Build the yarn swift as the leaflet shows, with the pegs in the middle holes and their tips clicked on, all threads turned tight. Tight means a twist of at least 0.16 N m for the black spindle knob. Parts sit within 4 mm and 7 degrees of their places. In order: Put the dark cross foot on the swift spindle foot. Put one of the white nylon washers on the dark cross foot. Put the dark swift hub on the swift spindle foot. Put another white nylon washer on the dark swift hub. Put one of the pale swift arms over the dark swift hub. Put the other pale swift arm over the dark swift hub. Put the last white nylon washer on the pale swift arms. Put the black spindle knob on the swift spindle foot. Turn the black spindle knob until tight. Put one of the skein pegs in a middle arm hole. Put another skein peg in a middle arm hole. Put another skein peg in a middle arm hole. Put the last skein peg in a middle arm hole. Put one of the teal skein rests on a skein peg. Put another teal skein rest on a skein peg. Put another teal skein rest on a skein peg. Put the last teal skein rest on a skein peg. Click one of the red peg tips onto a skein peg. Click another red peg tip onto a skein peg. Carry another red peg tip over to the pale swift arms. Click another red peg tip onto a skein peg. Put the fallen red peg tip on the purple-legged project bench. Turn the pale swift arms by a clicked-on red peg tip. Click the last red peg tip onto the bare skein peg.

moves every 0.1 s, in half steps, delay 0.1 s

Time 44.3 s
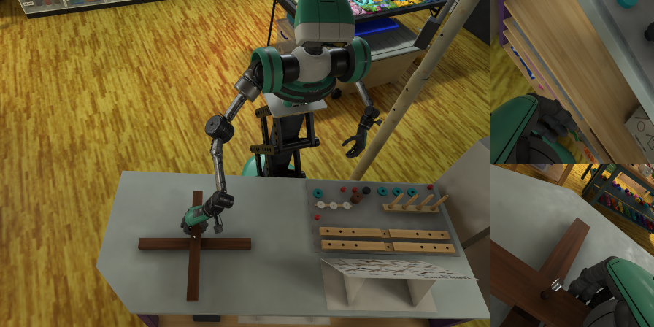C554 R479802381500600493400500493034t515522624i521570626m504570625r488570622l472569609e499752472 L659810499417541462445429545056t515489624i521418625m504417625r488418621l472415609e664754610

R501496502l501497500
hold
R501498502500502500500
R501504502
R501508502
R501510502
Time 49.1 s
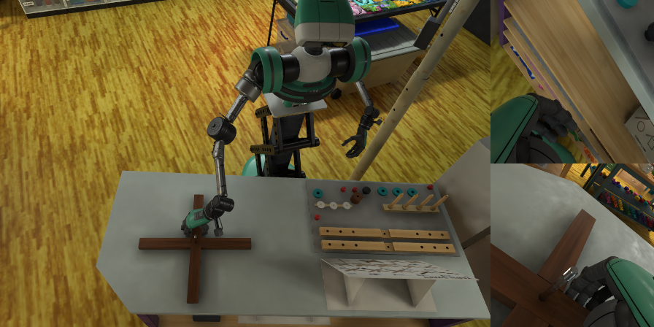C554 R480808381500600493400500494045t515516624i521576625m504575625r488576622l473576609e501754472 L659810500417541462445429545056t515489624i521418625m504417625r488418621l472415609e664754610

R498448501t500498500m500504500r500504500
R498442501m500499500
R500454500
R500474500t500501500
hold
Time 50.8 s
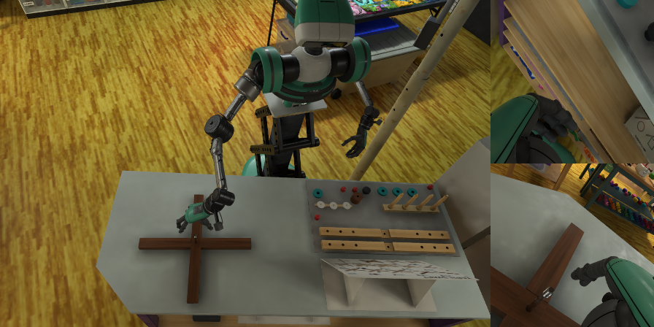C554 R480796381500600493400500494096t515488623i524605625m506606625r490539570l479538563e499752472 L659810500417541462445429545056t515489624i521418625m504417625r488418621l472415609e664754610

R532498509500484500500t500508502i500493501m500492500
R566498517501468502500t500513501i500488500m500488500
R600498526501452502500t501513501i500489500m500488500
R620496533503440500500t501510500i500490499m500488500e469510543
R630496535503434500500i500489500m500488500e471504539
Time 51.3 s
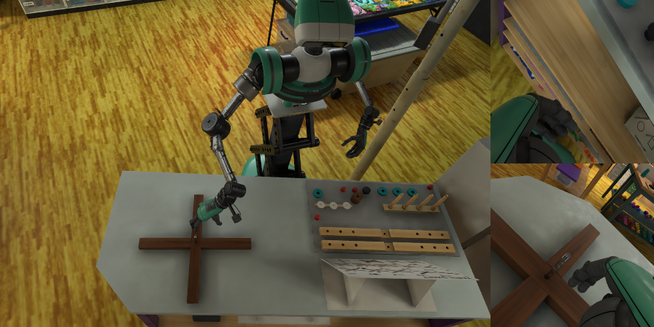C554 R495796385501600494405499469076t515501626i523592625m506593625r490540566l478539560e495754478 L659810499417541462445429545056t515489624i521418625m504417625r488418621l472415609e664754610

R632498535503434500500t500503498i500488500m500488500e480502528
R634498534502434499500t500507499i500494500m500495500e489502521
R634496534502434499500t500510500i500496500m500495500e495502512
R634496534503434500500t500512500i500494500m500494499r500500499l501500499e500504506
R634496534503434500500t500501500i500498500m500498500r501500500l501500500
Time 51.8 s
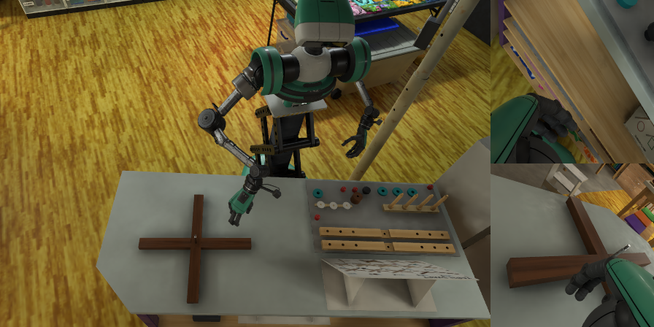C554 R531795396502600497442498418051t515513624i523579625m506579625r490540566l479539560e491755485 L659810500417541462445429545056t515489624i521418625m504417625r488418621l472415609e664754610

R633496533500432500500t500502500i500498500m500498500
R633496533500432500500i500502500m500502500
R634496534500434500500m500501500
R634496534503434500500r499500500
R633496533501434502500
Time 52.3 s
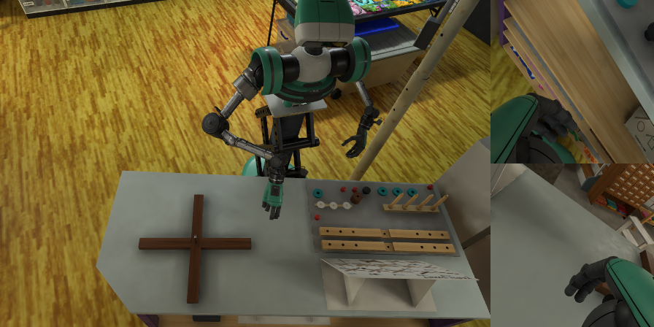C554 R562794405502600498491498400049t515515624i523578625m506579625r491540566l479539560e494758483 L659810500417541462445429545056t515489624i521418625m504417625r488418621l472415609e664754610

R633496533500434500500e543512467
R633496533500434500500e549510465
R633496533500434500500e556510464
R630494532500436500500
R620496530500442500500
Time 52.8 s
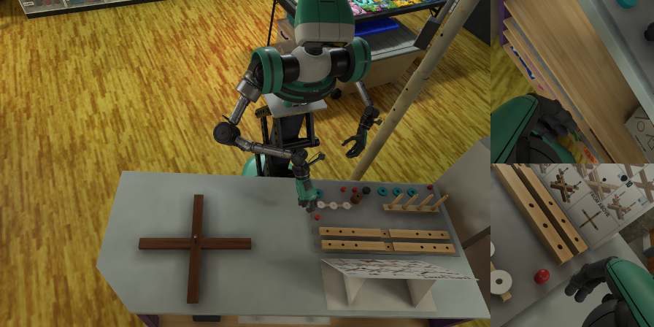C554 R595794414500600499548499412049t515515624i523579625m506579625r490540566l479539560e507762475 L659810500417541462445429545056t515489624i521418625m504417625r488418621l472415609e664754610

R592496523500454500500
R563498514500470500500
R529498506502484499500
R510500502
hold
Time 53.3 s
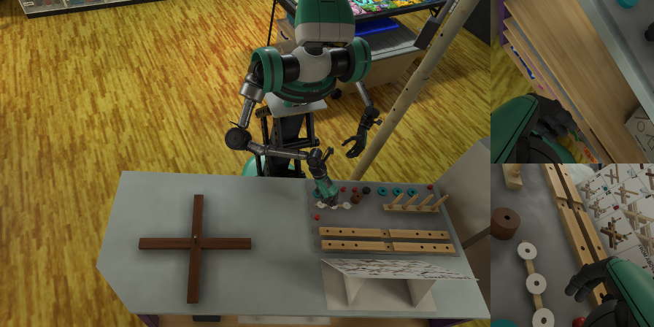C554 R613793419500600500572500430049t515515624i523579625m506579625r490540566l479539560e519763469 L659810500417541462445429545056t515489624i521418625m504417625r488418621l472415609e664754610

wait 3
R499500498
hold
hold
R500500500
hold
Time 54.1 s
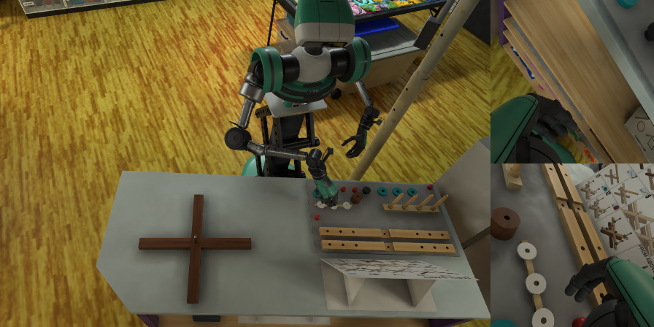C554 R613793419500600500572500430049t515515624i523579625m506579625r490540566l479539560e519763469 L659810500417541462445429545056t515489624i521418625m504417625r488418621l472415609e664754610

hold
R506532500
R510562502499502498500
R507570502
R503554500
R500530500
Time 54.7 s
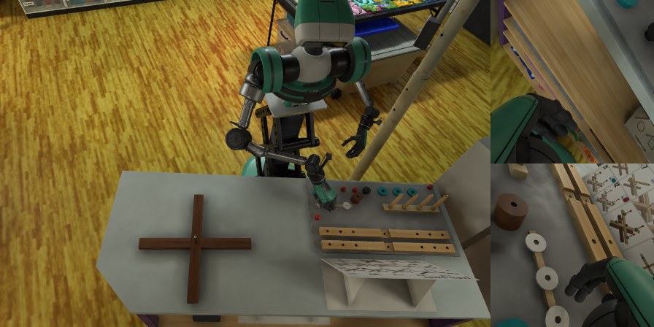C554 R614804419500600500571499430049t515515624i523579625m506579625r490540566l479539560e520766472 L659810500417541462445429545056t515489624i521418625m504417625r488418621l472415609e664754610

hold
hold
hold
R500502500
R499506498
R499508498
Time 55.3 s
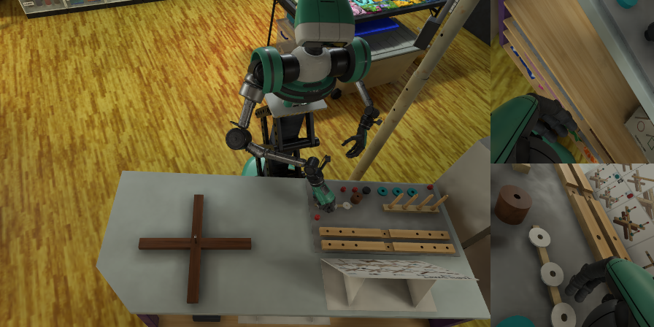C554 R614807419501600499571499430049t515515624i523579625m506579625r490540566l479539560e520767473 L659810500417541462445429545056t515489624i521418625m504417625r488418621l472415609e664754610

R500510500
R501510502
R500510503
R500500500
hold
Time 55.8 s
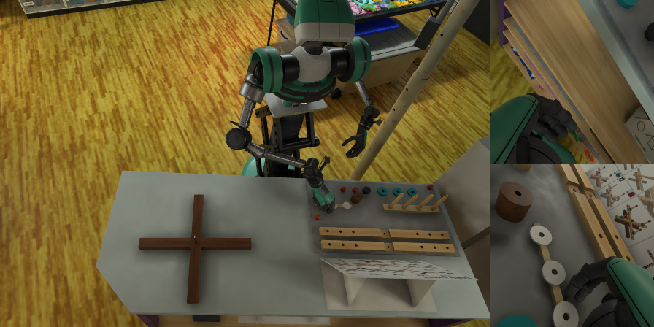C554 R614808419500600499571499430049t515515624i523579625m506579625r490540566l479539560e520767473 L659810500417541462445429545056t515489624i521418625m504417625r488418621l472415609e664754610

hold
hold
R498500501
hold
R498500501501500502500t500505500i500495500m500495500
hold
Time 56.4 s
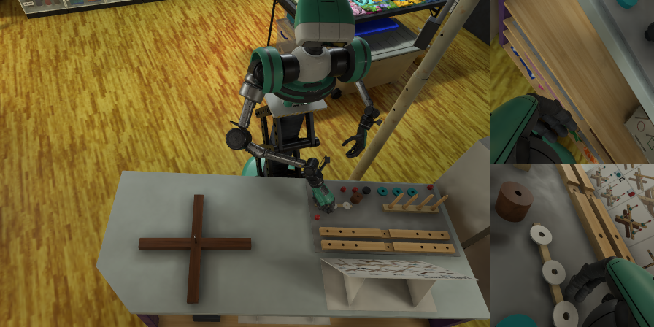C554 R614808419500600499571499430048t515515624i523579625m506579625r490540566l479539560e520767473 L659810500417541462445429545056t515489624i521418625m504417625r488418621l472415609e664754610

R498500501
Rt500504500i500495500m500495500
Rt500504500i500495500m500495500
Ri500495500
Rt500504500i500495500m500495500
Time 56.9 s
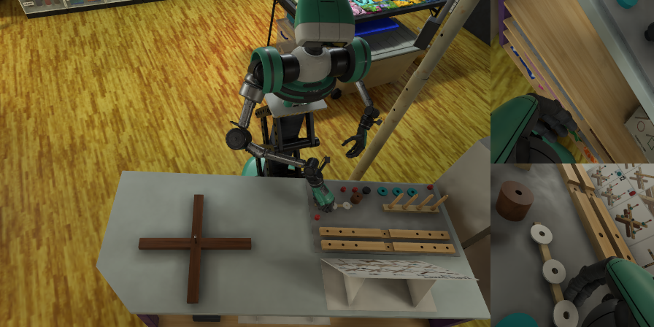C554 R614808419500600500571500430035t515522624i523572625m506571625r490540566l479539560e520767473 L659810500417541462445429545056t515489624i521418625m504417625r488418621l472415609e664754610

Rt500504500i500498500m500495500
Rt500504500i500500499
Rt500502500i500498500m500500499
Rt500506498i500494499m500498499r500500498l500500499
Rt500511497i499491499m500495498r500500497l500500497
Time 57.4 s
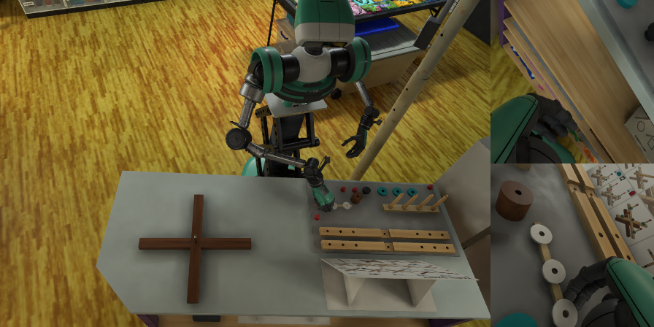C554 R614808419500600500571500430029t516525625i524571625m506567625r490540566l479539560e520767473 L659810500417541462445429545056t515489624i521418625m504417625r488418621l472415609e664754610

R501500502t500513496i499491498m500494498
R501496502i499490498m500493498r500500497l501500497
R497480500t501512497r500500497l501501497
R492450497500502500500
R467436489500510500500r500500497l500500498
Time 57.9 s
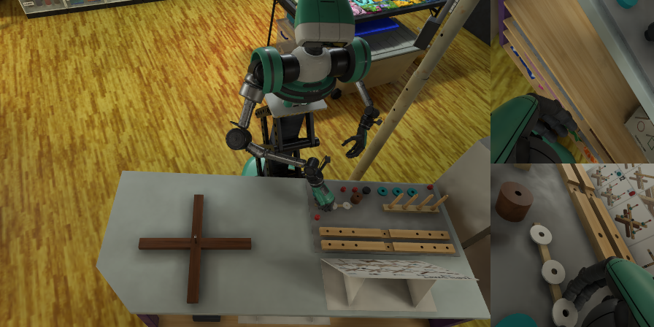C554 R614807419500600500571500430025t515527624i524569626m506566625r490540562l479539556e520767473 L659810499417541462445429545056t515489624i521418625m504417625r488418621l472415609e664754610

R425448475500526500500i499492498m500495498r500501497l500500498
R389468462501536502500
R374478456501542502500
R371480456500542500500r500501498l500501498
R372482458498542501500
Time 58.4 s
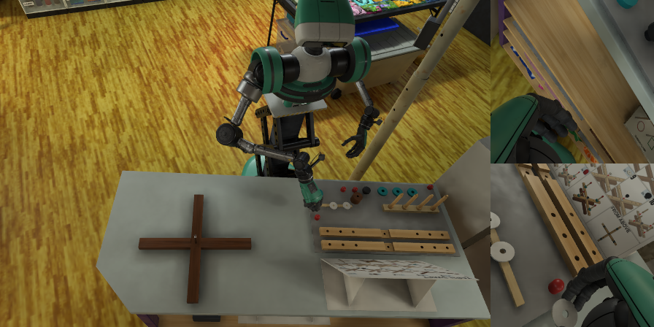C554 R591795411500600500550500413025t515527624i524568626m506565624r490541558l479540553e504761476 L659810500417541462445429545056t515489624i521418625m504417625r488418621l472415609e664754610

R375482458498542501500
R375482458500544503500r500501499l500501499e445464519
R372482458501544502500
R372482458501544502500
R374482456500542500500t502513497r499501499
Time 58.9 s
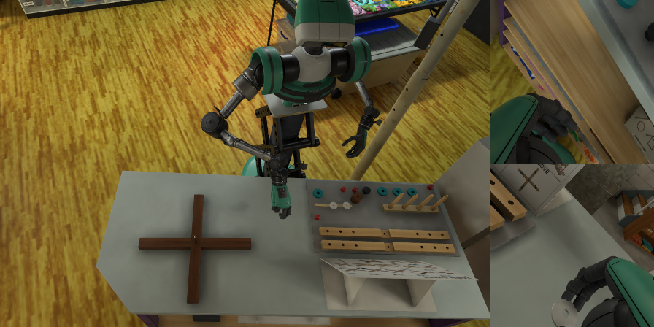C554 R558790400500600500514500401025t515527624i524568626m506565624r490542556l478542551e490752481 L659810500417541462445429545056t515489624i521418625m504417625r488418621l472415609e664754610

R374480456498542501500
R374480456498542501500
R372482458500542503500
R372482458501542502500
R375480458501542502500
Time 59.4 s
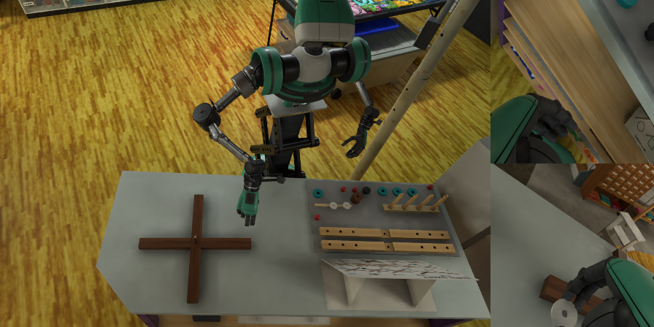C554 R526786388500600500477500403025t516527624i524568626m506565624r490543556l478542551e484745483 L659810500417541462445429545056t515489624i521418625m504417625r488418621l472415609e664754610

R375480458498544501500
R375480458498544501500e504486483
R375480458500542503500e509486476
R379482460500540503500
R397486465498534501500
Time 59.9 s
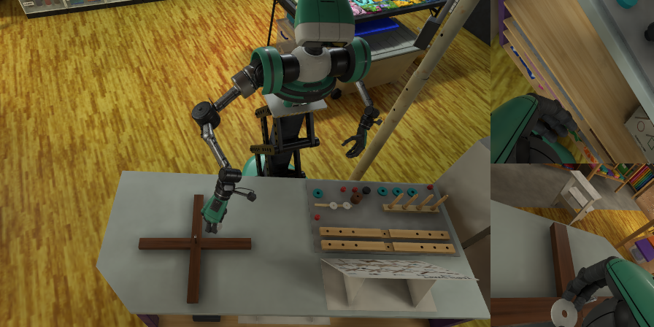C554 R497781378500600500445501416025t516527624i524568626m506565624r490543556l478542551e485743480 L659810500417541462445429545056t515489624i521418625m504417625r488418621l472415609e664754610

R425488473498526501500
R456492483500516503500
R481496493
hold
hold
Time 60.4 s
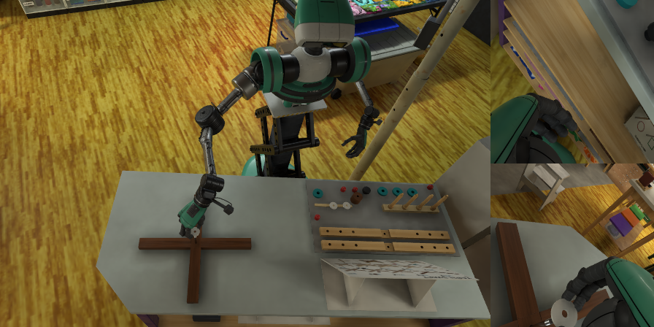C554 R480779372500600501430500429025t516527624i524568626m506565624r490543556l478542551e489742474 L659810499417541462445429545056t515489624i521418625m504417625r488418621l472415609e664754610

R503500500498500501500
hold
hold
R498518501499500498500
R498536504496500495500
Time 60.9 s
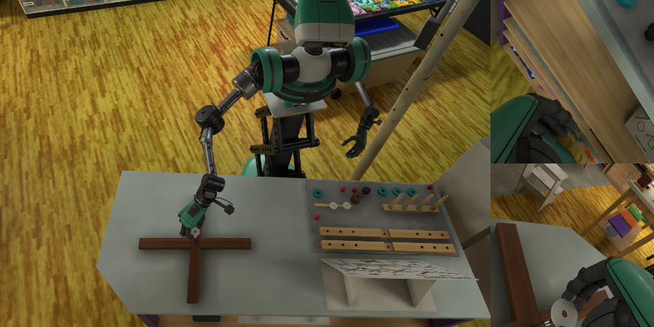C554 R480779372499600500430499429025t516527624i524568626m506565624r490543556l478542551e489742475 L659810500417541462445429545056t515489624i521418625m504417625r488418621l472415609e664754610

R498542504
R498532501
R500518500
hold
Ri498491498m500496499r500501500
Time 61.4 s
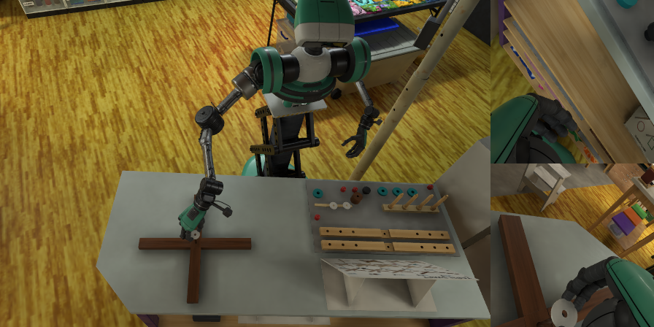C554 R480787372501600498430500429025t516527624i524568626m506565624r490543556l478542551e489744476 L659810500417541462445429545056t515489624i521418625m504417625r488418621l472415609e664754610

hold
hold
hold
R500500500t501509498i499493498m500498499
R498502501
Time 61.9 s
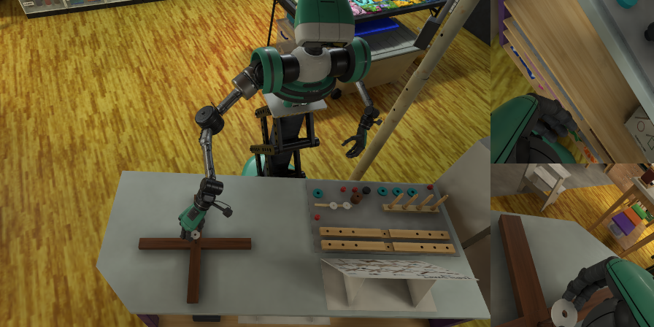C554 R480787372501600498430500429026t516527624i523568626m507565625r490543556l478542551e489744476 L659810500417541462445429545056t515489624i521418625m504417625r488418621l472415609e664754610

R498504501499500498500
R498506501
hold
R500504500
R500504500
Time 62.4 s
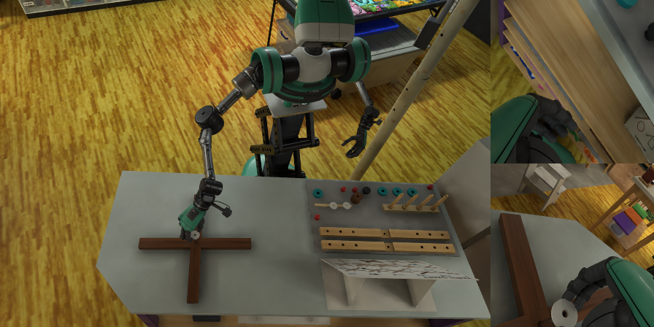C554 R480788372502600498430500429026t516526624i523568625m507566625r490543556l478542551e488744477 L659810500417541462445429545056t515489624i521418625m504417625r488418621l472415609e664754610

R500504500
R500504500
R500504500
R500504500
R500504500
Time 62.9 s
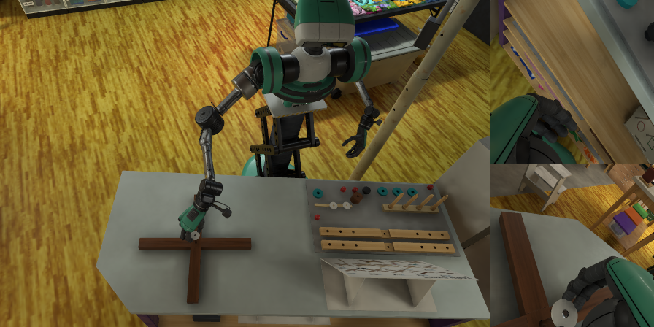C554 R480789372502600498430500429026t516526624i523568625m507566625r490543556l478542551e489745477 L659810500417541462445429545056t515489624i521418625m504417625r488418621l472415609e664754610

R500504500
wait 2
R500500500
hold
R500506500
R500518500
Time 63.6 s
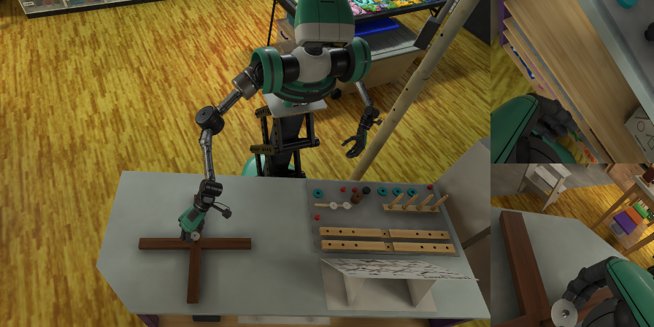C554 R480790372502600497430500429026t516526624i523568625m507566625r490543556l478542551e489745477 L659810500417541462445429545056t515489624i521418625m504417625r488418621l472415609e664754610

R501532502
R501542502
R500546500
R500546500
R500538500
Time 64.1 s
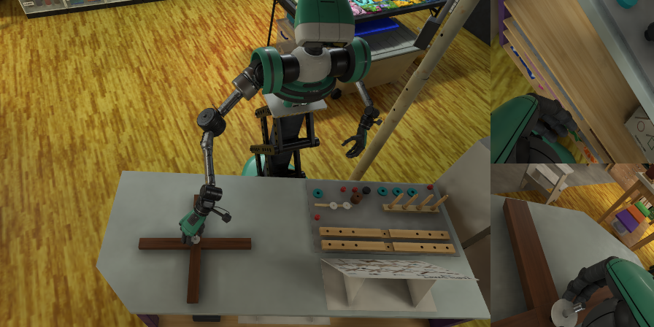C554 R480800372502600498430500429026t516526624i523568625m507566625r490543556l478542551e491748477 L659810500417541462445429545056t515489624i521418625m504417625r488418621l472415609e664754610

R500528500
R500514500
R500506500
hold
Rt500511497i500493498m499497499
Rt501513497i500492498m499496499
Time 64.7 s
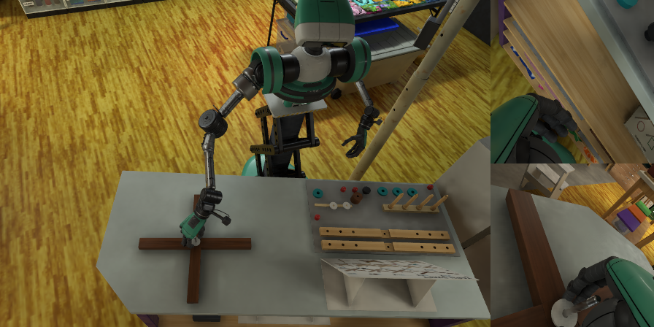C554 R480804372502600497430499429026t516526624i523568625m506566625r490543556l478542551e492750477 L659810500417541462445429545056t515489624i521418625m504417625r488418621l472415609e664754610

Rt500506499i500496499m500498500
R500502500t501500500i499500500m501500500
Rt500499500i499501500m501501500
Rt500498500i499502500m500502500
R500500500t500498500i500502500m500503500
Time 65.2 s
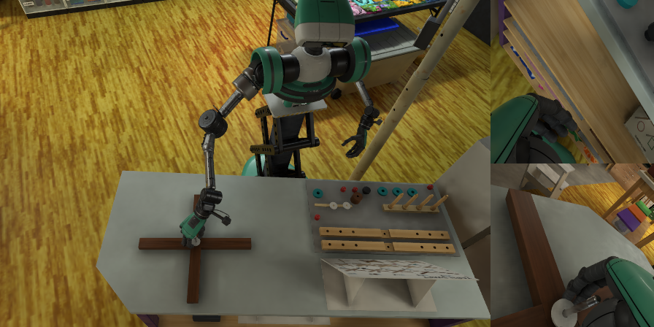C554 R480804372502600497430500429028t516525624i523569625m507566625r490543556l478542551e492750477 L659810500417541462445429545056t515489624i521418625m504417625r488418621l472415609e664754610

R500498500t500497500i500503500m500504500
R500478500t500490500i500509500m500512500r500498503l500499503
R500446500t500486500i500514500m500515500r500499503
R500410500i500510500r500498507l501498506
R504384502500498500500t499494500r500500504l501499504e476458497
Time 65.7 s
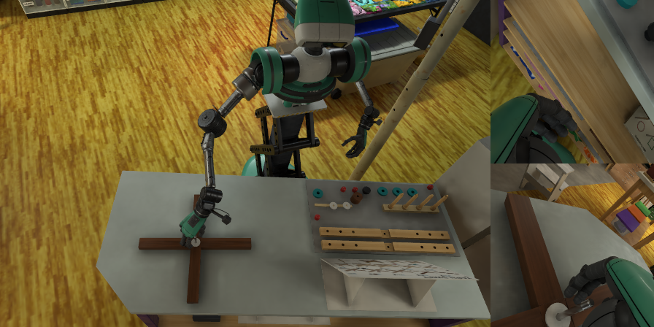C554 R479797372502600497430499429052t516514624i523581625m506580625r490542559l478541553e490747477 L659810499417541462445429545056t515489624i521418625m504417625r488418621l472415609e664754610

R531394510500488500500l500500503
R576438523500474500500r500500502l500500502
R614482533503462500500r500500502
R629502538503456500500r500500502
R632506538502454499500r500500502l501500501
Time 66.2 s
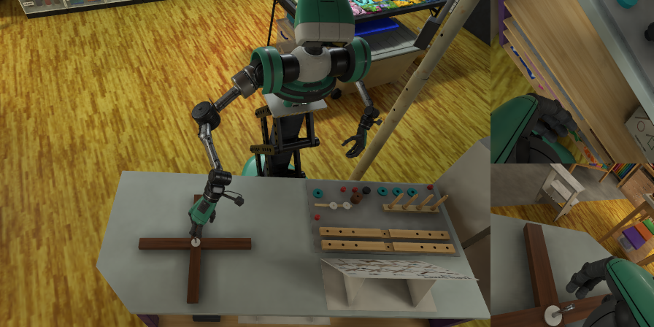C554 R496780377501600498445499417058t515510624i523583625m506584625r490541564l478540558e484742482 L659810500417541462445429545056t515489624i521418625m504417625r488418621l472415609e664754610

R632508538502454499500
R632508538502454499500r500499501
R632510538502454499500r500499501l500499501e507512499
R632510538502456499500
R632506538502456499500
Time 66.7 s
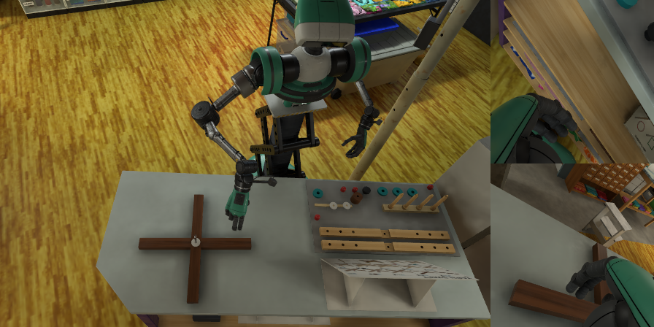C554 R529782388501600499482499402058t515510624i523583625m506584625r490541566l479539559e485745482 L659810500417541462445429545056t515489624i521418625m504417625r488418621l472415609e664754610

R632508538502456499500
R631506537499454498500
R629506538499456498500
R629506538500456500500
R629508538500456500500
